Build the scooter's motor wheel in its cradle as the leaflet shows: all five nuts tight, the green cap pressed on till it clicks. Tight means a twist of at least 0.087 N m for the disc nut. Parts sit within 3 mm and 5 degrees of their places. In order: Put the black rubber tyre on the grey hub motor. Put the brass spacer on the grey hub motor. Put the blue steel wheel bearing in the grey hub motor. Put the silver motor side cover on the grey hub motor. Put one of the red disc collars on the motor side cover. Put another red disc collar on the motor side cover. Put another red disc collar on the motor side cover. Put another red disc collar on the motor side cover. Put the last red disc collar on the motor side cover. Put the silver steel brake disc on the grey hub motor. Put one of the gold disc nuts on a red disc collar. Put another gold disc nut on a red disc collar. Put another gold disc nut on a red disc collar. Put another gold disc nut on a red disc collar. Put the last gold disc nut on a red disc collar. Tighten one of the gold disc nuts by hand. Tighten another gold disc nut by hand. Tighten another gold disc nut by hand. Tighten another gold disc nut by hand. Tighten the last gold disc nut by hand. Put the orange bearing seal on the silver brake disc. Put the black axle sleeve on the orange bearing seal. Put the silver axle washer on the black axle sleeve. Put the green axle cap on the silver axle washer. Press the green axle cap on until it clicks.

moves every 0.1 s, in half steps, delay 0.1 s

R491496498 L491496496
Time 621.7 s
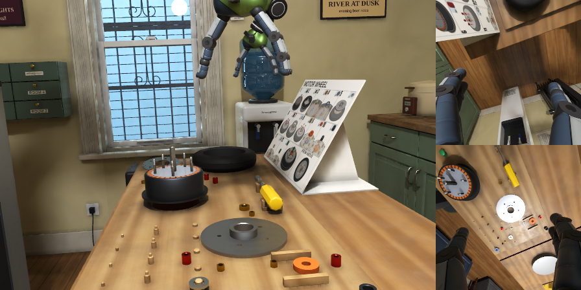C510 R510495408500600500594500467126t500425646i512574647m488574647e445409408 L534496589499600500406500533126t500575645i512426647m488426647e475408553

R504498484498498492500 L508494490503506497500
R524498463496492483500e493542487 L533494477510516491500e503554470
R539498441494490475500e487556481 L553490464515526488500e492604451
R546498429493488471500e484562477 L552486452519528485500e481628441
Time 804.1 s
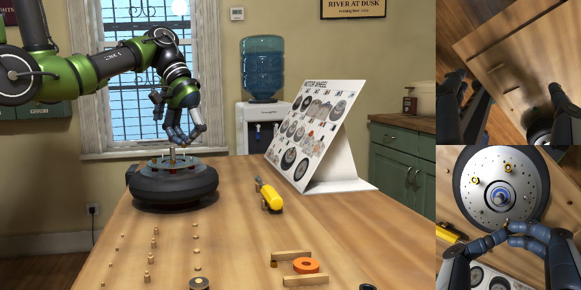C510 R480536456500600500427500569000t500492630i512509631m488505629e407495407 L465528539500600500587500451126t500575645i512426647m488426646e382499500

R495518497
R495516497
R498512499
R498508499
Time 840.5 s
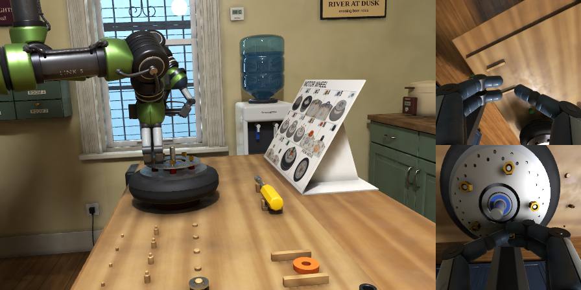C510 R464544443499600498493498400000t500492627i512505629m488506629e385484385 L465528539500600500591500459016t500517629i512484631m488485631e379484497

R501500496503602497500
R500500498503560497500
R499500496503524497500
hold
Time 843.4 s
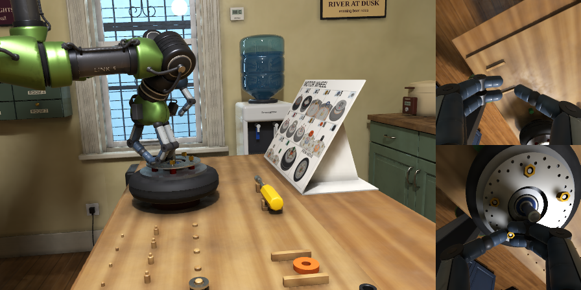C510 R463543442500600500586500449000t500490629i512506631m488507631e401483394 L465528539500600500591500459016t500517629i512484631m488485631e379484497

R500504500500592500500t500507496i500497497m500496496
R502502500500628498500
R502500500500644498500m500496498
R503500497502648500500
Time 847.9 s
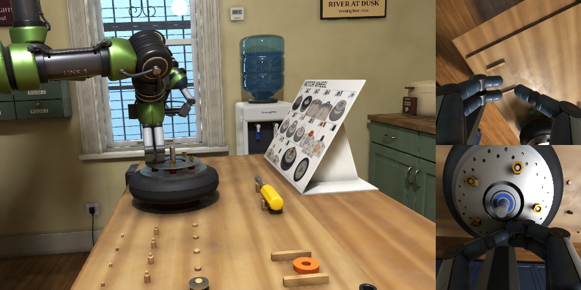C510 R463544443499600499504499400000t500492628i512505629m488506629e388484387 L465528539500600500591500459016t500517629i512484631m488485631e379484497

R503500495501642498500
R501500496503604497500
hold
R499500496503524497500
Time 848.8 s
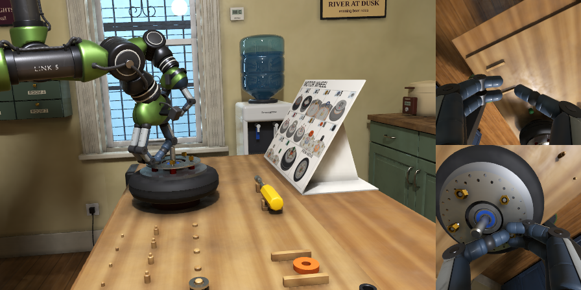C510 R464544443500600500441500419000t500493628i512505629m488506629e381484382 L465528539500600500591500459016t500517629i512484631m488485631e379484497

R497494495500458500500t500496501i500506501m500505501
R495494495500416500500t500494501i500507501m500506501
R495496497500380500500t500495501i500506501m500506501
R496498499502362500500i500503501
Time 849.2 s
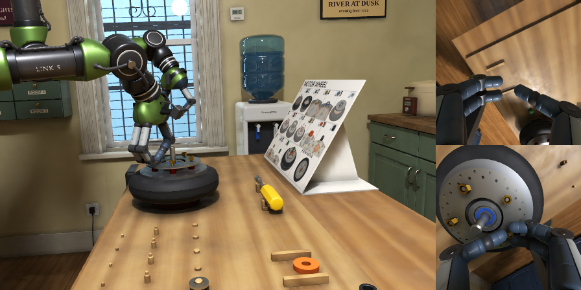C510 R464543442499600499464499407006t500487629i512511630m488510630e383484384 L465528539500600500591500459016t500517629i512484631m488485631e379484497

R496498501502354500500i500501500
R496498501502352501500m500500501
R496498501502352501500
R496498499500354502500m500499500
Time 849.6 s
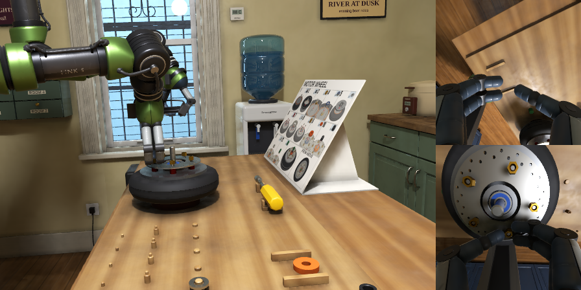C510 R463543442501600499543499410010t500486629i512513630m488513631e394484390 L465528539500600500591500459016t500517629i512484631m488485631e379484497

R496496499500388502500
R496496499500434502500t500501500
hold
R497498497499492502500
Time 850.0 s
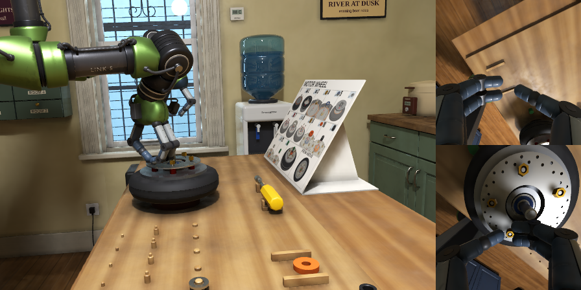C510 R463543442501600500585500448009t500486629i512513630m488512631e401483393 L465528539500600500591500459016t500517629i512484631m488485631e379484497

hold
R500500498
hold
hold
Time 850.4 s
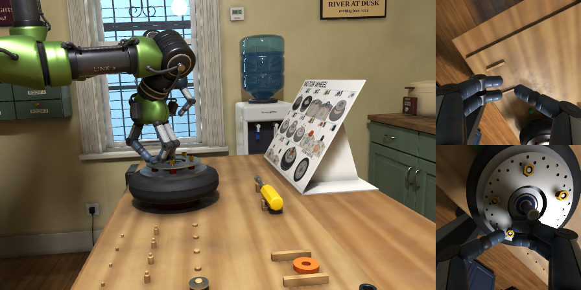C510 R463543442500600500586500450009t500487629i512513630m488512631e402483394 L465528539500600500591500459016t500517629i512484631m488485631e379484497

Rt500505500i500495500m500495500
R498502500
Rt500505500i500495500m500495500
R498504499t500499500i500495500m500495500
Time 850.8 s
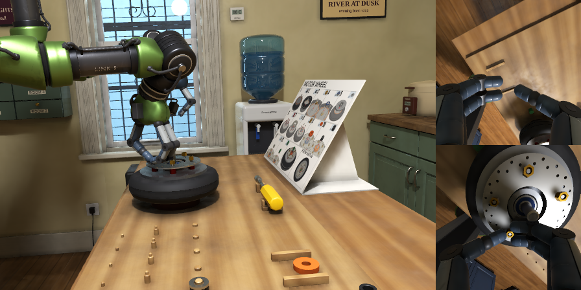C510 R463543442500600500586500450002t500490630i512509631m488509631e402483394 L465528539500600500591500459016t500517629i512484631m488485631e379484497

R500504498t500502499i500499499m500499499
R500504498500508500500t500504497i500498498m500497497
R500504500500546500500t500507495i500497497m500496496
R502504500500592498500t500507496m500495497
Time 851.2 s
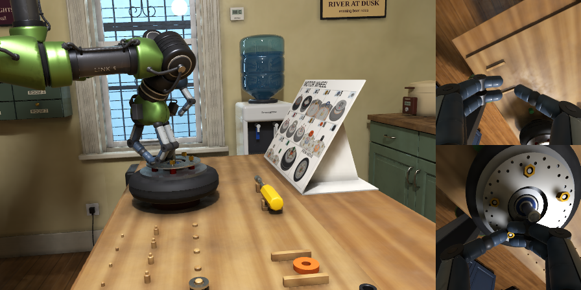C510 R463543442500600500585500448000t500491629i512507630m488507630e401483393 L465528539500600500591500459016t500517629i512484631m488485631e379484497

R504502499500628498500
R503500497502644500500
R503500497502648500500
R505500495502650500500
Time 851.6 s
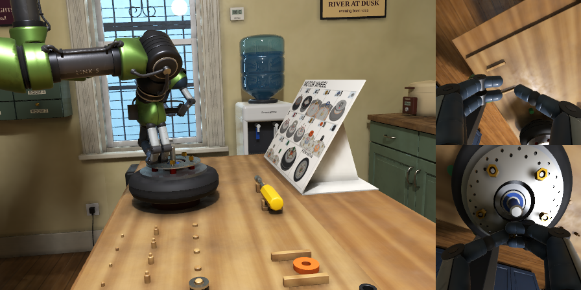C510 R463544443500600499534499406000t500492627i512505628m488504628e391484388 L465528539500600500591500459016t500517629i512484631m488485631e379484497

R503500495501648498500
R502500493503640497500
R501500496503604497500
hold
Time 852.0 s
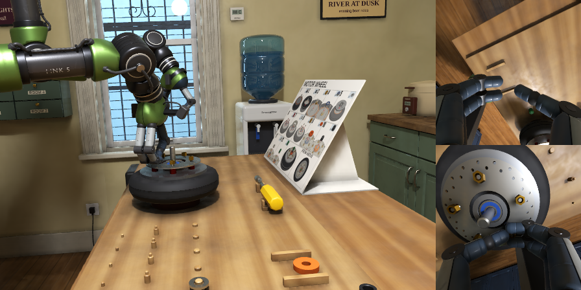C510 R464544443499600499456498410000t500492627i512505628m488504628e382484383 L465528539500600500591500459016t500517629i512484631m488485631e379484497

R499500496503524497500i500498499
R497500495501508498500t500505497
hold
R497500495m500498499
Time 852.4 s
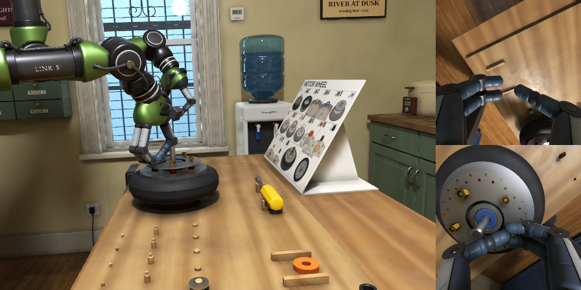C510 R464544443500600500441500419000t500493627i512504628m488504628e381484382 L465528539500600500591500459016t500517629i512484631m488485631e379484497

hold
R497498495t500504498i500499500
R497494495t500501500i500502501m500502501
R497492495500480500500t500496502i500507502m500507502
R495494495500442500500t500494502i500508502m500508502
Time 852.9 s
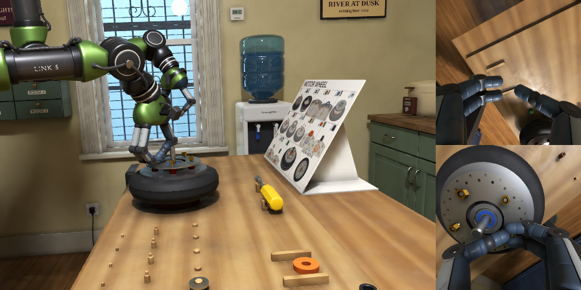C510 R464543443500600500441500419000t500492628i512505629m488505629e381484382 L465528539500600500591500459016t500517629i512484631m488485631e379484497

R495496495500402500500t500494501i500508501m500508501
R495498497500372500500t500495500i500506501m500506501
R496498501502358500500t500498500i500502500m500502500
R496498501502352501500t500500501i500499500
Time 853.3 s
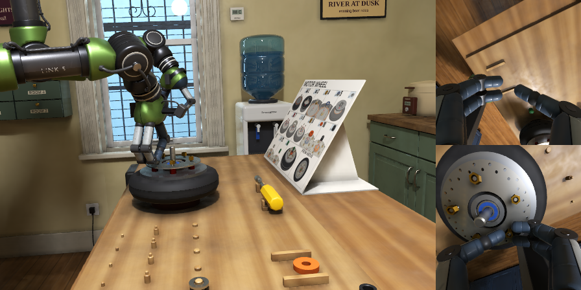C510 R463543442500600499490499401011t500485629i512514630m488513630e386484386 L465528538500600500591500459016t500517629i512484631m488485631e379484497

R496498501502350501500t500501500m500499500
R496498499500350502500
R496498499500364502500
R496496499501406504500
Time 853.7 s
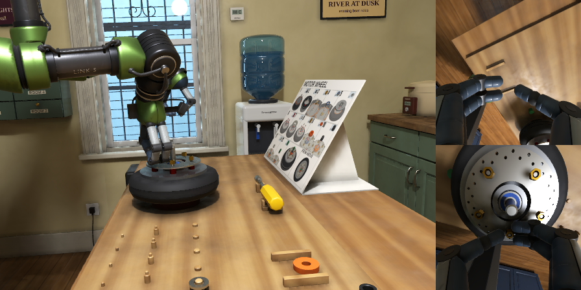C510 R463543442501600500567499426009t500486629i512512630m488513630e398483392 L465528539500600500591500459016t500517629i512484631m488485631e379484497

hold
hold
R497500497498496500500
hold
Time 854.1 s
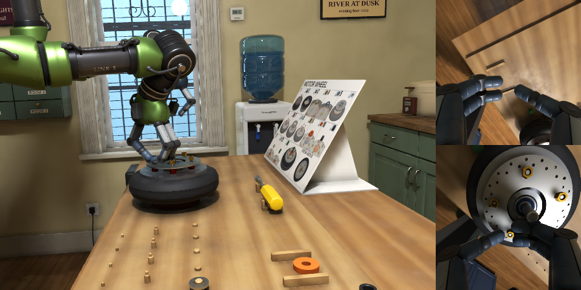C510 R463543442500600501586501449009t500486629i512512630m488513630e401483394 L465528539500600500591500459016t500517629i512484631m488485631e379484497

hold
R498500499t500501500i500499500m500499500
R498502499t500505500i500495500m500495500
hold
R498502499t500505500i500495500m500495500
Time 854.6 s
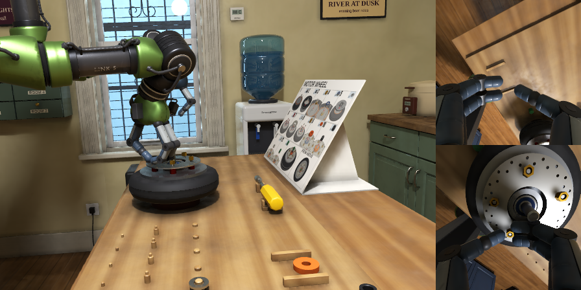C510 R463543442500600500586500449004t500489629i512510630m488510631e401483394 L465528539500600500591500459016t500517629i512484631m488485631e379484497

R498502499t500499500i500495500m500495500
R500504498500508500500t500501499i500500499m500499499
R500504498500546500500t500504497i500498498m500498498
R500504500500590500500t500507496i500497497m500497497
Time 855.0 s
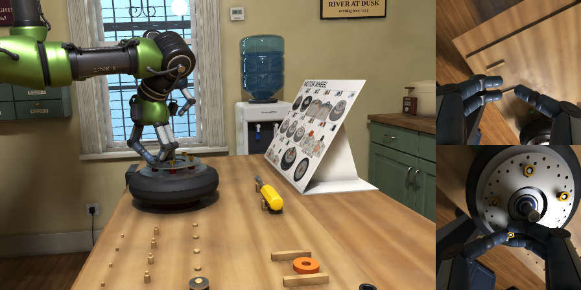C510 R463543442500600500585500448000t500490629i512507630m488507630e401483393 L465528539500600500591500459016t500517629i512484631m488485631e379484497

R502502500500626498500
R502502500502644500500
R503500497502650500500i500497499
R503500497502650500500
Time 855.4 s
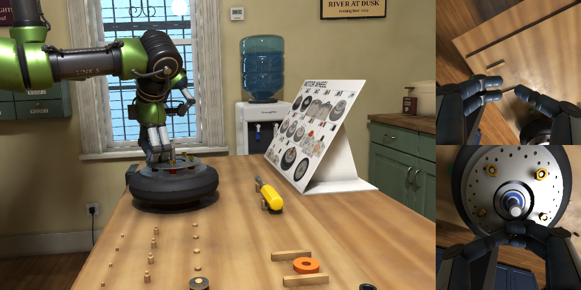C510 R463544443500600499535499406000t500492627i512506629m488506629e390484388 L465528539500600500591500459016t500517629i512484631m488485631e379484497

R503500495501648498500m500497499
R503500495501640498500
R501500496503604497500
hold
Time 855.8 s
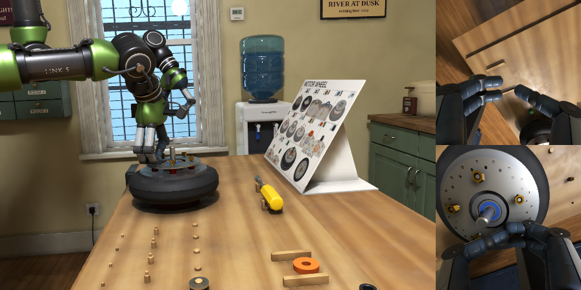C510 R464544443499600498456498410000t500492627i512505629m488506629e382484383 L465528539500600500591500459016t500517629i512484631m488485631e379484497

R499500496503524497500
R499500496501508498500
hold
hold
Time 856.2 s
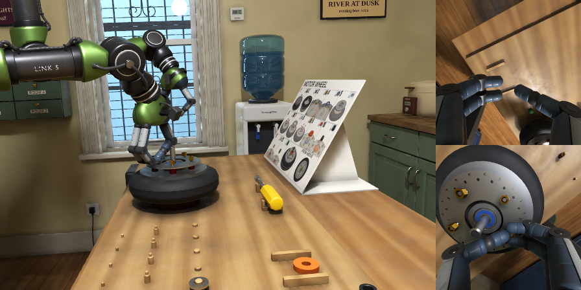C510 R464544443500600500441500419000t500493627i512505629m488506629e381484382 L465528539500600500591500459016t500517629i512484631m488485631e379484497

hold
R497496497
R497494495500494500500t500501500i500501500m500501500
R497494495500458500500t500496501i500505501m500505501
R495494495500416500500t500494501i500507501m500507501
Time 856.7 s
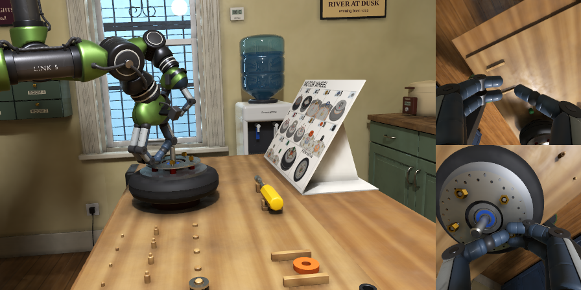C510 R464543443500600500443500418000t500492628i512506629m488506630e381484382 L465528539500600500591500459016t500517629i512484631m488485631e379484497

R495496497500382500500t500495501i500506501m500506501
R496496501502362500500t500497501
R496498501502354500500m500501500
R496498501502352501500
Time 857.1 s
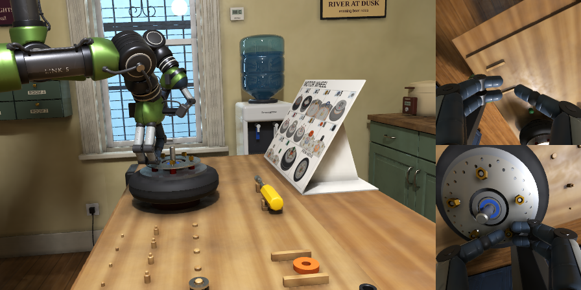C510 R463543442500600499502499400010t500486629i512513630m488513631e388484387 L465528539500600500591500459016t500517629i512484631m488485631e379484497

R496498499502352501500
R496498499500354502500
R496498499500388502500
R496498499499434502500t500501500
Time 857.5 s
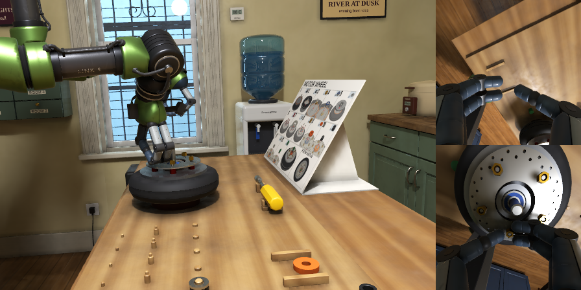C510 R463543442501600500575499434010t500486630i512513631m488513630e399483392 L465528539500600500591500459016t500517629i512484631m488485631e379484497

R498498499499472502500
hold
hold
hold
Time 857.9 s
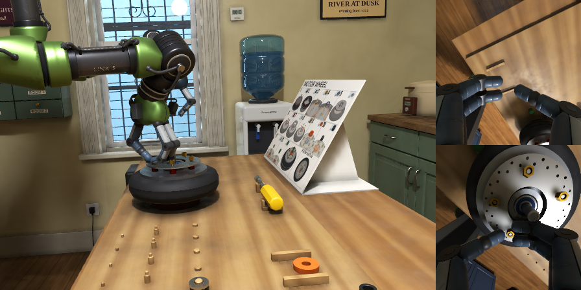C510 R463543442500600500586500450009t500487630i512513631m488513630e401483394 L465528539500600500591500459016t500517629i512484631m488485631e379484497

Rt500505500i500495500m500495500
R498502499
Rt500505500i500495500m500495500
R498504499t500499500i500495500m500495500
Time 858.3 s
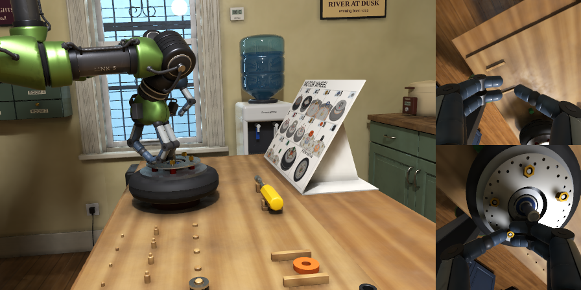C510 R463543442500600500586500450001t500490630i512509631m488509631e401483394 L465528539500600500591500459016t500517629i512484631m488485631e379484497

R499504496t500502499i500499500m500499500
R499506496500508500500t500504497i500498498m500498498
R500504498500546500500t500507496i500497497m500497497
R501504498500592500500t500508496i500496497m500496497
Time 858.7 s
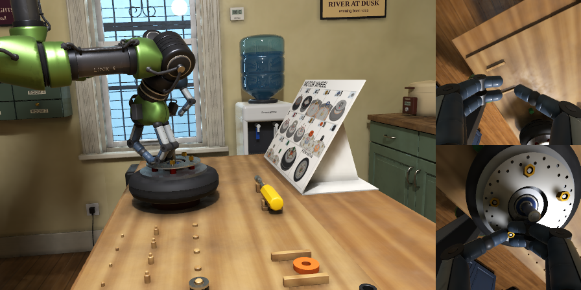C510 R463544442500600500583500445000t500491628i512507630m488507630e401483393 L465528539500600500591500459016t500517629i512484631m488485631e379484497

R501502498500628500500
R503502497502644500500
R503502495502648500500
R503502495502650500500
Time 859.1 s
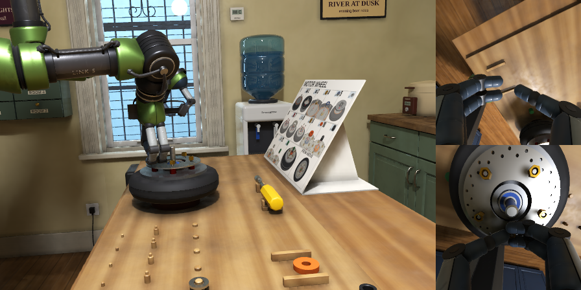C510 R463544443500600499525499403000t500493628i512505629m488506629e391484388 L465528539500600500591500459016t500517629i512484631m488485631e379484497

R502502493501648498500
R502502493501642498500
R500500494503604497500
R499500496503560497500
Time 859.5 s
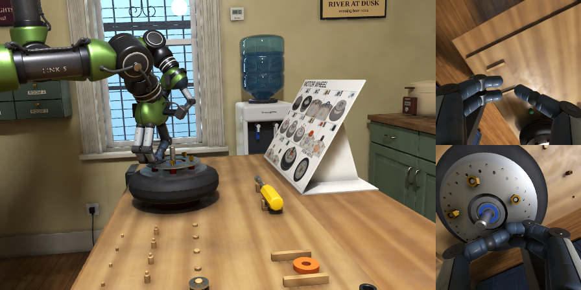C510 R464544443499600499450498413000t500493628i512505629m488506629e382484383 L465528539500600500591500459016t500517629i512484631m488485631e379484497

hold
hold
hold
hold
